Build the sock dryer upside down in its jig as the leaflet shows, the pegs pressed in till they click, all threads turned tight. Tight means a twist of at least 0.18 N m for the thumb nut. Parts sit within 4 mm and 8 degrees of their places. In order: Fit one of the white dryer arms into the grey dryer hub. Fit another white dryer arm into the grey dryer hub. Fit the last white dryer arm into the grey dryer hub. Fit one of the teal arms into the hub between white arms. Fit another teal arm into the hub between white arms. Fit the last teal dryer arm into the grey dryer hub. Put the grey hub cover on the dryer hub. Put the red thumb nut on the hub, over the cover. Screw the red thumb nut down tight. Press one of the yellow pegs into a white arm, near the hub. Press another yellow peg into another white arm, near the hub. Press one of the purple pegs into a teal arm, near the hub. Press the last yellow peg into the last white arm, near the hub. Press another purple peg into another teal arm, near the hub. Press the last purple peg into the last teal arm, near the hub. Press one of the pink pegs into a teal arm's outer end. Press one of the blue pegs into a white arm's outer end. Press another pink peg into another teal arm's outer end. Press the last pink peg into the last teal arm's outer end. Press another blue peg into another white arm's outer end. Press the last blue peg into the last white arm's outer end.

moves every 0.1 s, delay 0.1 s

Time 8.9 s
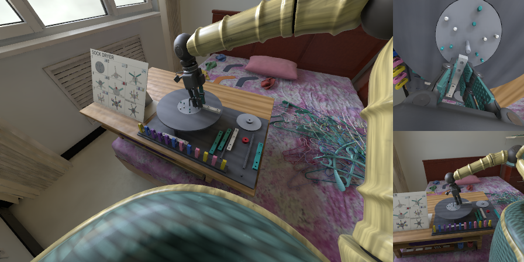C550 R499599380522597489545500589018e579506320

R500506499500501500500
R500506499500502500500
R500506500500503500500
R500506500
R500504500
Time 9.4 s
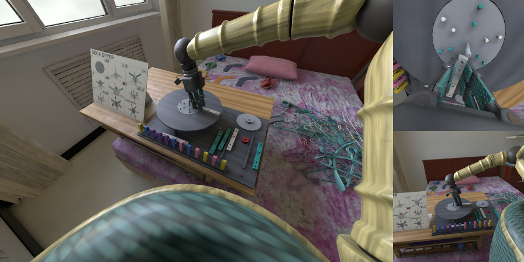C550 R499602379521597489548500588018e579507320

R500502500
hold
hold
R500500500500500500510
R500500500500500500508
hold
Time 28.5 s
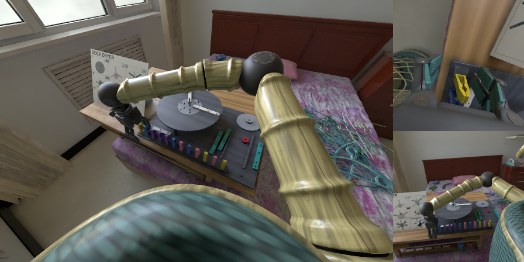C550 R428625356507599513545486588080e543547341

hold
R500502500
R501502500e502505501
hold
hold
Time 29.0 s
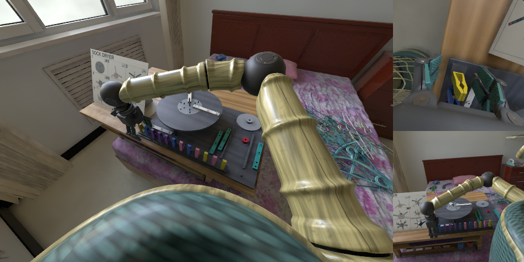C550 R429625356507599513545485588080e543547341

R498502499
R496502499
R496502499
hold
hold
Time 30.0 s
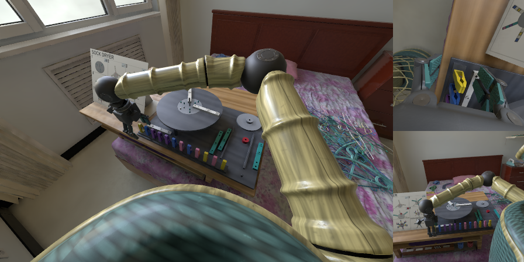C550 R428618356507599512545486588080e543545340

R500453500497499497460
R504461505493499495460
R509477513491499494460
R514493521491499494500
R517513522491499493500
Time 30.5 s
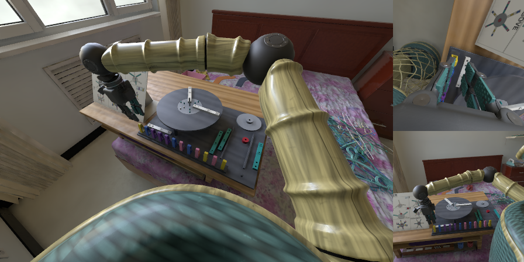C550 R431599360514599501542493590025e541538338

R518528519491498493500
R514532511493498495500
R510529503496499497500e501519505
R506521499498500498500e502516504
R503514498e502508502
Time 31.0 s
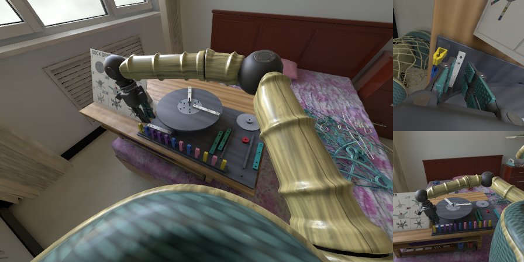C550 R438613366522597490540500592025e541546340

R501507499
hold
hold
R502508499
R505515498501501501500
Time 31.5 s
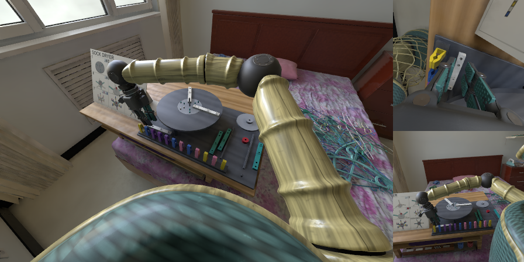C550 R438617365523597490540500592025e541549341

R505517498
R504514499500501500500
R502508499
hold
R500500499
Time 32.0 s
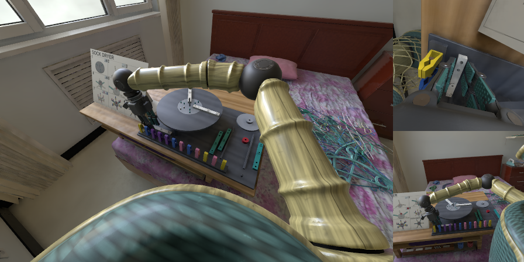C550 R440623365522597490542500591025e543552342

R500500499500500500475
hold
hold
hold
hold
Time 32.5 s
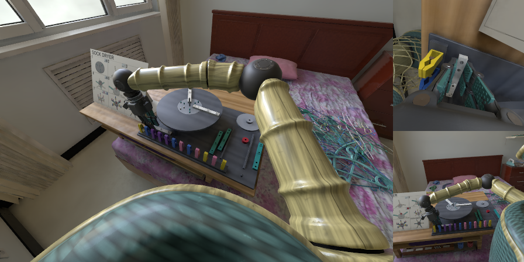C550 R440623364522597490541500591018e543552342

hold
R497492501
R493484502
R488484503
R489490503
hold
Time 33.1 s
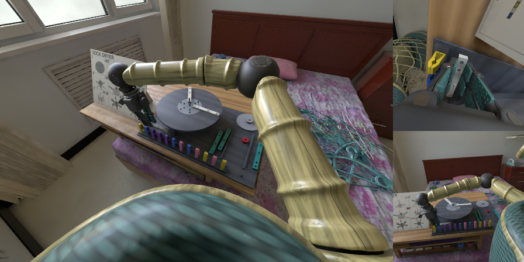C550 R436617366522597490542500591018e539550341

hold
hold
hold
R499496500500507500500
R500492500500514500500
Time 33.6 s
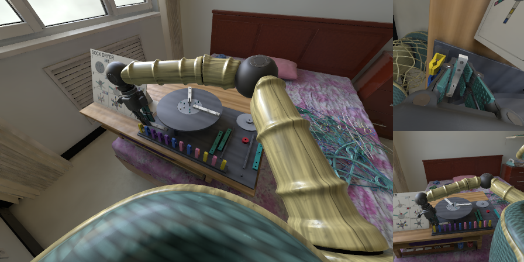C550 R436616366522597489545500589018e539549341

R500489500500514500500
R500487500500511500500
R500482499500506500500
R500476499
R500472500
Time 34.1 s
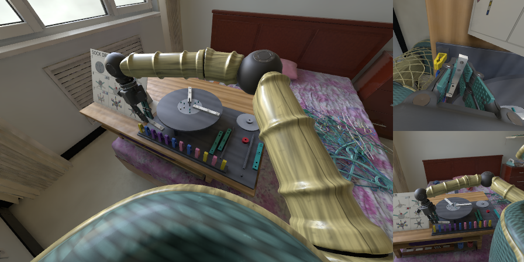C550 R436607366519597486559500581018e540545340

R501470500500502500500
R505469502499510500500
R512470504499519500500e512476493
R523476507500530500500e524469491
R531483509500539500500e535475492
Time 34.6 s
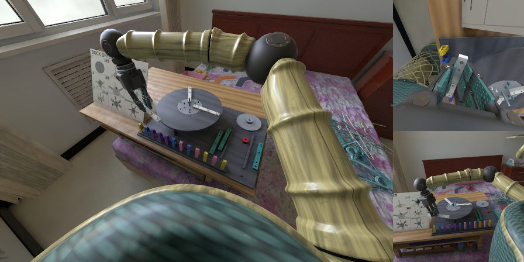C550 R441592367515597481579500561018e546533337

R533490510500543500500
R532495510499543500500
R531498509499543500500
R531499509500543500500e544498494
R531502510500542500500e544499492
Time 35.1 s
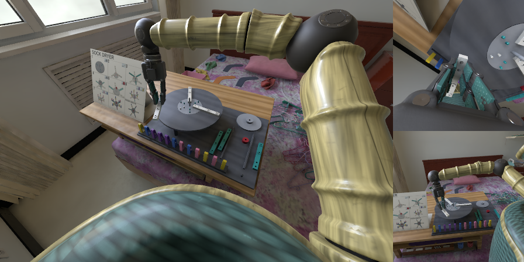C550 R459589373496597476599500484018e569527333

R531505510500542500500e541492488
R530506509500540500500
R529509509500536500500
R524513508500529499500
R517516505500522499500
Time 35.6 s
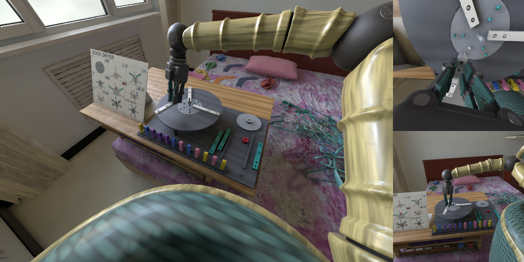C550 R473593378482597484568500427018e585523328

R508514502500513500500
R502511501500505500500
R500506500
hold
R500500500
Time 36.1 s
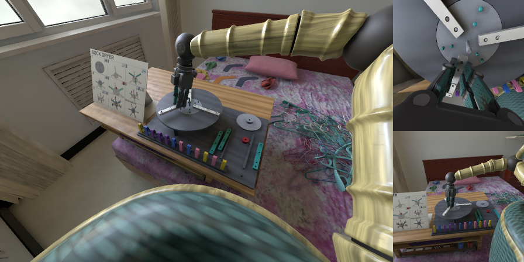C550 R477598378480597487555500417018e590522325

hold
hold
hold
R500501499500501500500
R500503499
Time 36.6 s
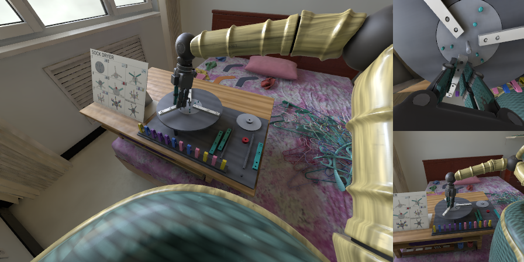C550 R477599378480597487555500416018e590522326

R500504500
R499505500
R499506500500501500500
R500506500500502500500
R500505500500502500500
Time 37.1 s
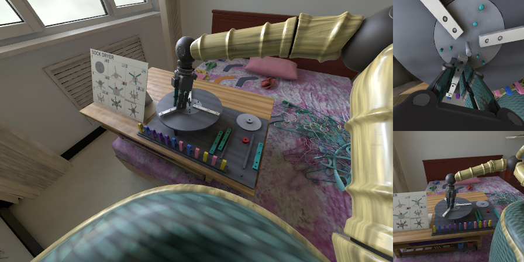C550 R477602379480597487553500415018e590523326

R500504499
R500503499
hold
R500500500
hold
R499500500500500500510
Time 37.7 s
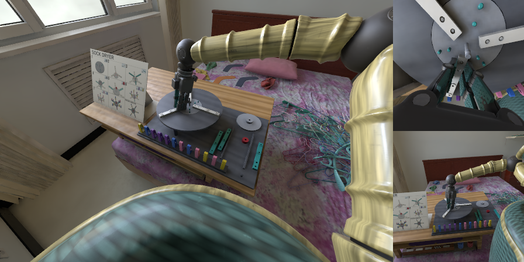C550 R477603378480597487552500415018e590523326

R500500500500500500508
hold
hold
R500498500
R502489501
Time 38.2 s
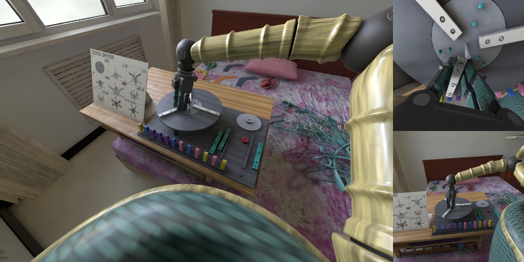C550 R477603379480597487552500415026e590523326

R504478503
R508470503501497500500
R512469500502492500500
R522476491504483501500
R531485482506474502500
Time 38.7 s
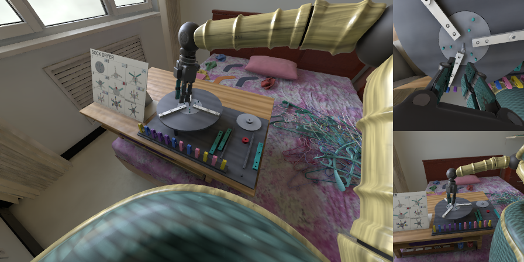C550 R483589378481597488564503423026e596518322

R538493476508466503500e543512486
R539497473508461502500e546518485
R538501473508458502500
R536503474508457502506
R534504475507458501500
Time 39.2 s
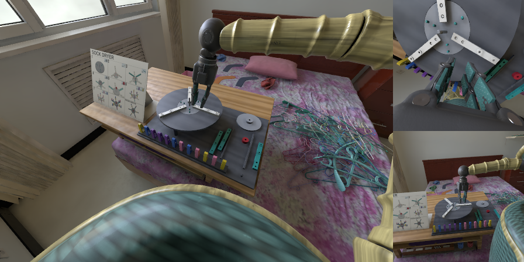C550 R502587365483598491597514478026e615525315

R533505476507458501500
R531506476507457501500e531522485
R531507476506457500500e530524485
R531508477506457500500
R530508478505457500500
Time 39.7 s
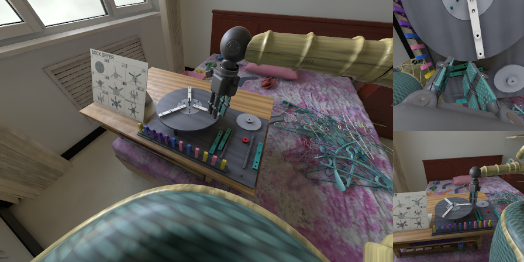C550 R521591351489599494577513563032e637538304

R529508477505457500500
R530510477505457500500e525523481
R530510477505457499500e525524480
R530512477504456499500e526522477
R530513476503456499500e525521475
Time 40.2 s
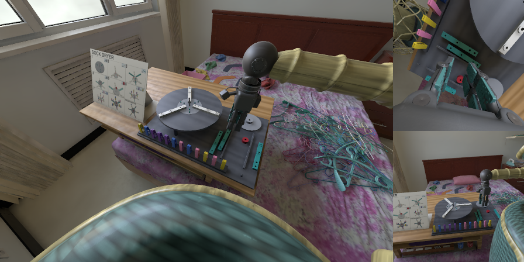C550 R538596339493600497505504600032e651550292

R531514476503457498500e524520473
R533516475503457498500e525522469
R533518475503457498500e525524466
R530521476502461498500
R526523479501466498500
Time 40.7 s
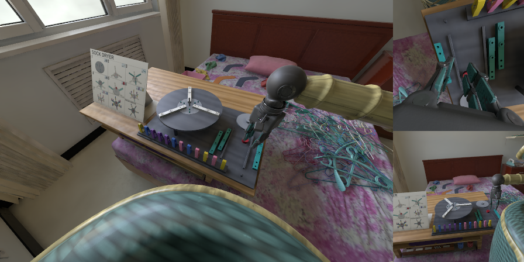C550 R556606325498600500432499574032e665562275

R519522484501473498500
R513521489500480499500
R507517494500487499500e506515491
R503512498500492499500e503512497
Re501504500
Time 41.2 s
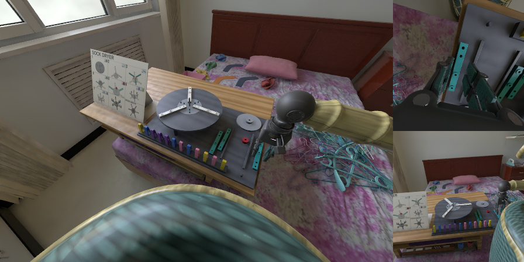C550 R563617320500600500411500546032e670570266

R499501500
hold
hold
R499509500
R499518499
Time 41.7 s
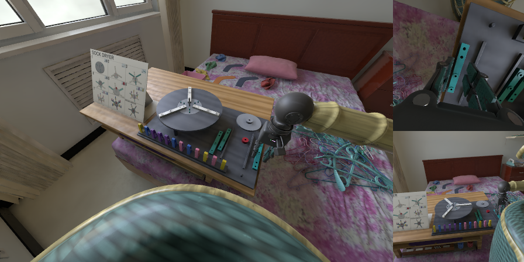C550 R563618320500600500411500546032e670571267

R499519499
R500514499501500501500
R499508499
R499502500500500500500
hold
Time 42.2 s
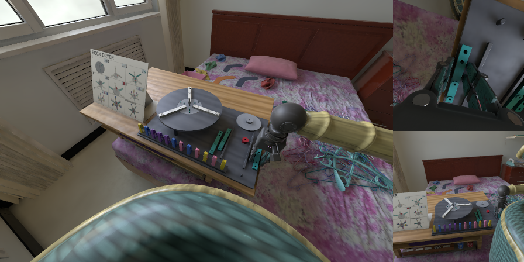C550 R562625320499600501411499546032e670574266

R500500500500500500468
R500500500
hold
hold
hold
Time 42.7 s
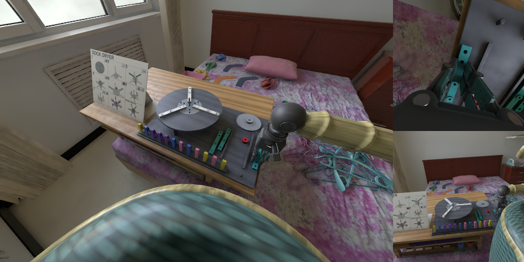C550 R562625320499600501411499546017e670574266

hold
R499490501
R497479504500501500500e498491505
R489469514500503500500e489484520
R480465527500506499500e482478535
R472467538500508499500e474479546
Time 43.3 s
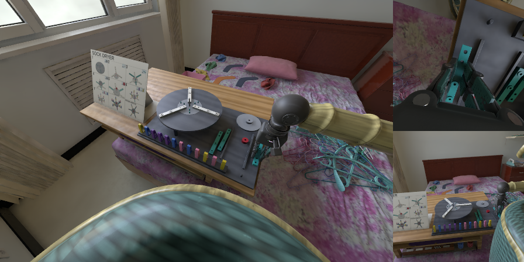C550 R559615324499600501413499549017e666567274

R466472544500508500500e469482550
R465478546500509500500e466484549
R464481548501510500500e464484546
R463484549501510500500e462486544
R462486549501511501500e461488541
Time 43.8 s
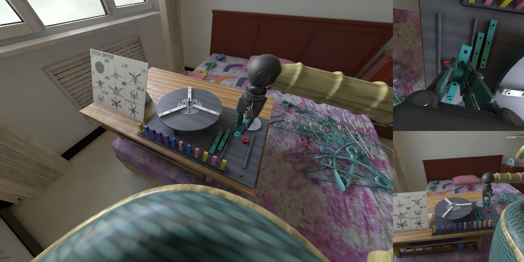C550 R543601346500600500421500561017e651559295

R462489550501511501500e460489538
R463491550501510500500e457491537
R463492550501510500500e457492534
R463494550501510500500e455493532
R463497549501509500500e454495530
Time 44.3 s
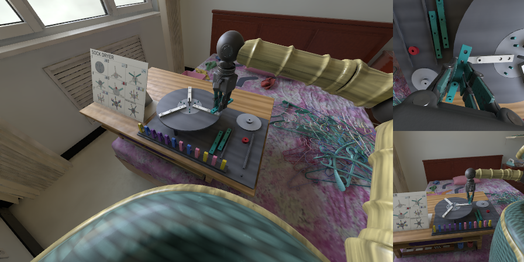C550 R520595375500600499436501577017e622553320

R465500546502508500500e457498526
R472505538502506500500
R480510529502504500500
R489512516
R496512506501501501500
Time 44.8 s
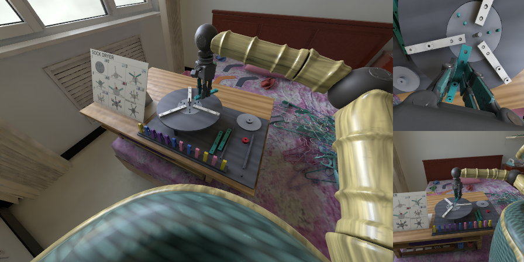C550 R504597396500600500445500584017e604553330

R501508501
R502503500500500500500
hold
R499500500
hold
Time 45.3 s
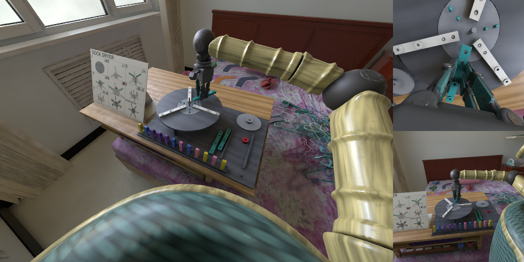C550 R504600396500600500446500584017e605554331

hold
R500503499
R500507498
R500508499
R500506499
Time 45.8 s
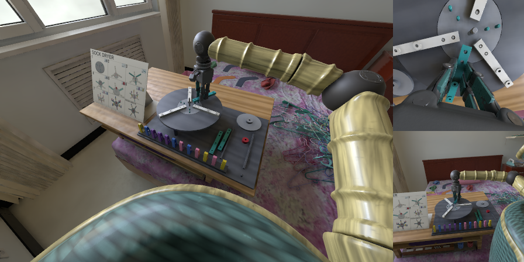C550 R504601396500600500446500584017e605555331

R500506499500501500500
R500506499500502500500
R500505499500502500500
R499504500
hold
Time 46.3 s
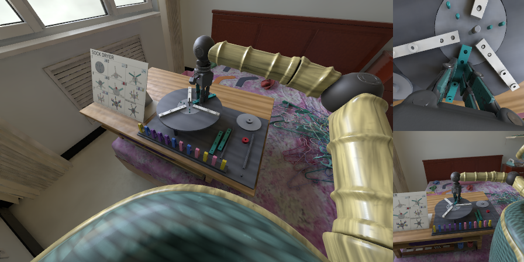C550 R504605396500600500448500585017e605556331

R500501500
hold
hold
R500500500
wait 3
R499500500500500500510
R500500500500500500509
R500500500
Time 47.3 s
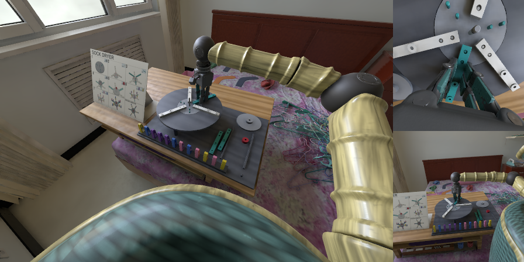C550 R504605396500600500448500585026e605556331

hold
R500495500
R500484500
R501475496499503500500
R503473488498512501500
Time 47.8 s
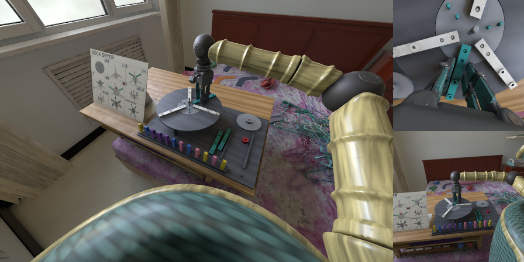C550 R504600395500600500448500586027e605553330

R506478479496523501500
R509485466494534501500
R511493459492542501506e525494485
R511498458491545500500e526496484
R510502460489545499500
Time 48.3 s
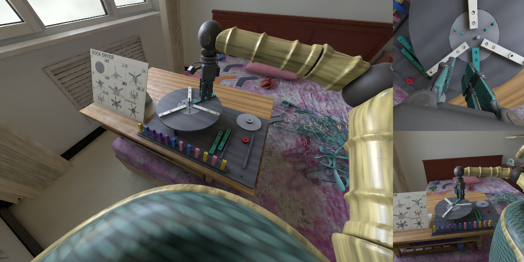C550 R508592382496600493495507600029e613548325

R509504462489545497500
R509505463488544496500
R508506463488544495500
R508509464487544494500e518492484
R507510465487543493500e517492484
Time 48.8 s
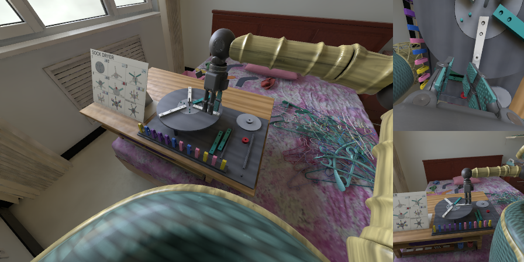C550 R513594359489597478576522561033e626541314

R506512465487542492500e515490484
R506514464486541491500e514489484
R505517464486539490500e512489485
R503522465487536490500e509491488
R501524469488531491500e506496492
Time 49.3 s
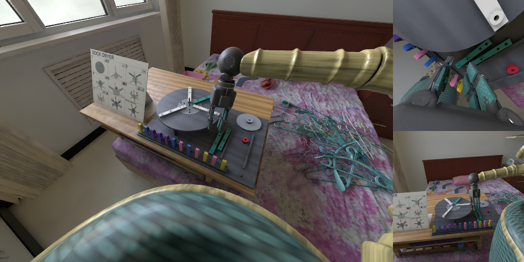C550 R516603340483592466598512485033e634536306

R498525477491522493500
R496524485495513495500
R496518490498505498500
R497511494499501500500
R499505498
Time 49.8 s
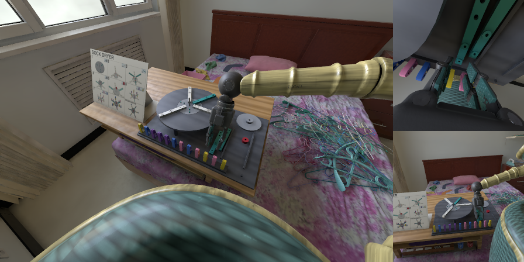C550 R515614330481590461590500457033e634536306

hold
hold
R497508497
R496515495501500500500
R496516494
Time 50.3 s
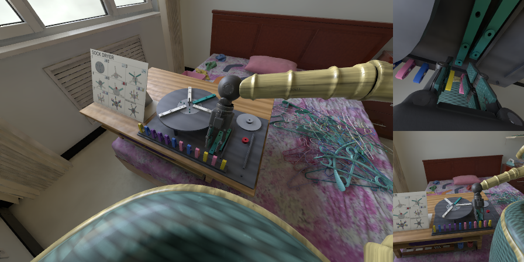C550 R515616329481590461590500456033e634537307

R497513494
R498507496
hold
hold
R500500500500500500468
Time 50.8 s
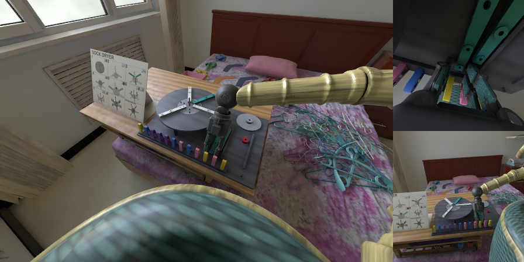C550 R513622327481590461590501456033e633539308

hold
hold
hold
hold
hold
R500491500
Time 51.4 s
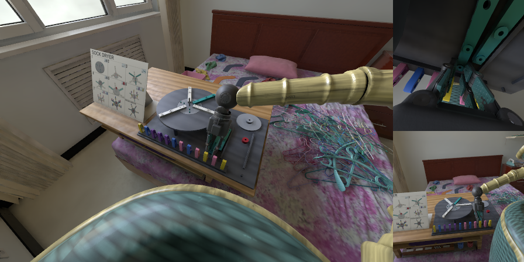C550 R513622327481590461590501456017e633539308

R500480500e503493495
R500465500e502486492
R499455501500499500500e499479491
R494450505500493500500e491479498
R487451510499487500500e479482509
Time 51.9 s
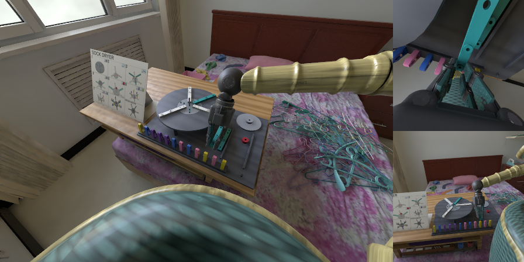C550 R513602328482590461592501460017e632531305

R476462519499482499500e464488524
R467474528500480499500
R462490532500480500500
R462503530500482500500
R470512524500486500500
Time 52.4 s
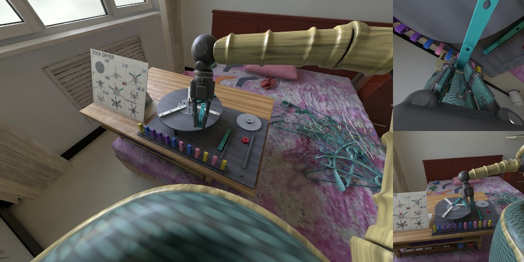C550 R496591341497590456600500494017e608528320

R478516518500489500500
R487516510501493500500
R494513504501497500500
R498507501
hold
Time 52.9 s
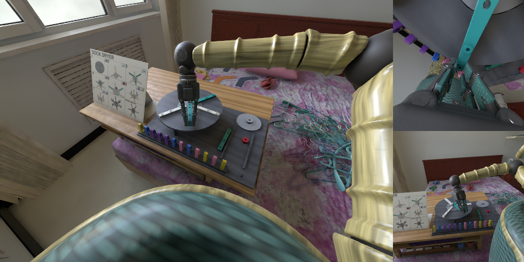C550 R490597347502590457600500505017e599532327

hold
hold
R500502500500499500500e500505502
R499505501
R499506501
R499506500
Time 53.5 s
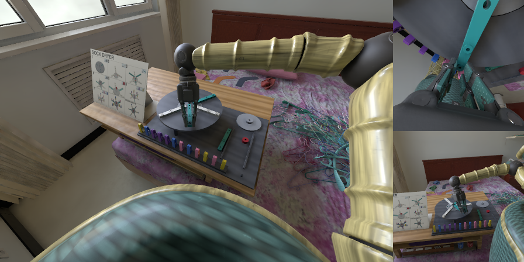C550 R489599347502590457600500506017e599534327

R499506500501501500500
R498506500500502500500
R498505500500502500500
R499504500
R500502500
